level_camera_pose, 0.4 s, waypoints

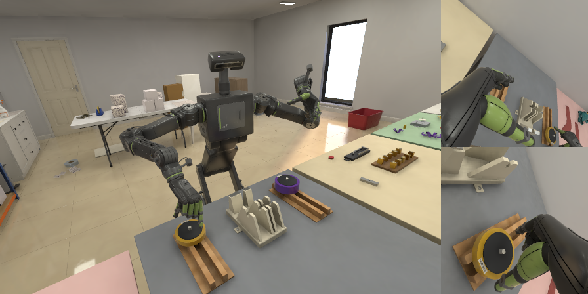R -142 490 548, -17 95 -28, 86 0 -52, 66, tips 15 -9 124, 15 99 126, 6 44 74, -10 40 66, -22 39 60. L 333 231 888, -70 29 -65, -71 -39 59, 96, tips 15 12 123, 21 -106 124, 4 -106 125, -13 -107 122, -28 -104 102. Base. Camera 580, -3 39 92, 100 7 0
R464622387483595472586500448066t500500500i500500500m500500500r500500500l500500500 L583558472430529435429461559096t500500500i500500500m500500500r500500500l500500500 B500500500

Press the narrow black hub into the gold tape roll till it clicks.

R465622387483595472586500448065t505503501i501506498m500500502r500500499
